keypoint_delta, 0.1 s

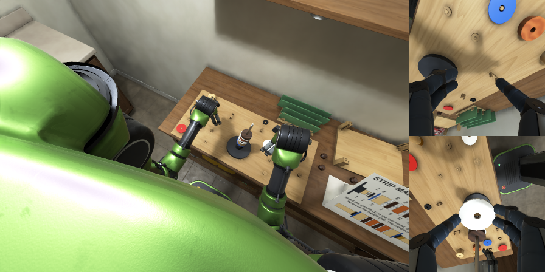R 289 626 233, -6 100 6, -69 0 -73, 50, tips 0 -34 145, 12 34 147, -12 32 147. L 71 744 449, 32 95 4, -13 1 99, 62, tips 0 40 145, 12 -39 147, -12 -39 147. Base. Camera 911, 0 91 40, 100 0 0

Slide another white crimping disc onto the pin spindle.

R470445535487501490512501507t500508499i500492499m500494499 L466530545485499515510500511t500500500i500500500m500500500 B500500500
